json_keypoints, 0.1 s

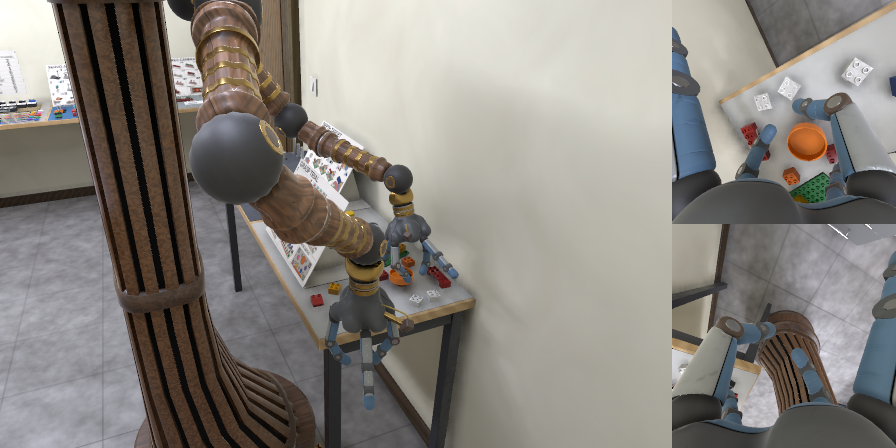R 256 -480 118, 0 0 -100, -95 33 0, 41, tips 0 -31 179, 146 0 157, 0 30 179, -145 0 159. L 571 -180 80, 10 -30 -95, -95 -30 0, 41, tips 0 30 179, 146 0 158, 0 -31 179, -142 1 161. Base. Camera -112 -1227 864, 34 82 -45, 92 -38 0
{"right": {"points": [256.8, -480.3, 238.4, 285.3, -490.0, 118.3, 227.4, -470.0, 118.6], "thumb": [0.0, -30.6, 179.2], "index": [146.1, 0.0, 157.4], "middle": [-0.1, 30.2, 179.0], "ring": [-144.5, 0.3, 159.0]}, "left": {"points": [559.8, -144.0, 193.6, 542.3, -189.1, 79.6, 600.4, -170.6, 79.7], "thumb": [0.0, 30.0, 179.1], "index": [145.8, 0.0, 157.8], "middle": [-0.2, -30.5, 179.0], "ring": [-142.2, 0.9, 161.1]}, "base": [0.0, 0.0, 0.000]}

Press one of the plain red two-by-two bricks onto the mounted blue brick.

{"right": {"points": [256.9, -479.9, 238.7, 285.6, -489.8, 118.6, 227.4, -469.7, 118.8], "thumb": [0.0, -31.4, 179.2], "index": [146.3, 0.0, 157.1], "middle": [0.4, 30.5, 178.9], "ring": [-146.1, 0.3, 157.6]}, "left": {"points": [553.2, -114.2, 198.5, 529.0, -146.3, 81.4, 588.7, -132.9, 81.4], "thumb": [0.0, 30.0, 179.2], "index": [145.8, 0.0, 157.9], "middle": [-0.2, -30.6, 179.2], "ring": [-146.2, -0.1, 157.0]}}
